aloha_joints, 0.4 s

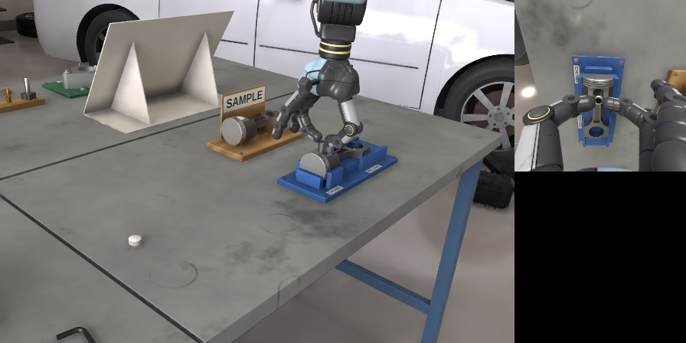R joints 9 56 -41 93 -132 -48 127, 652 -431 97, 3 -1 -100, 95 -30 3, 10, tips 0 -20 158, 30 95 176, 0 13 161, -30 95 176. Torso joints 565. Camera 381 553 490, 35 -84 -42, -91 -41 5
[0.159, 0.985, -0.712, 1.622, -2.304, -0.832, 2.225, 0.06, 0.000, -0.020, 0.158, 0.030, 0.095, 0.176, 0.000, 0.013, 0.161, -0.030, 0.095, 0.176, 0.565]

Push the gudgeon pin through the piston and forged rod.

[0.158, 0.986, -0.714, 1.623, -2.299, -0.831, 2.220, 0.00, 0.000, -0.012, 0.154, 0.030, 0.095, 0.176, 0.000, 0.000, 0.153, -0.030, 0.094, 0.176, 0.565]
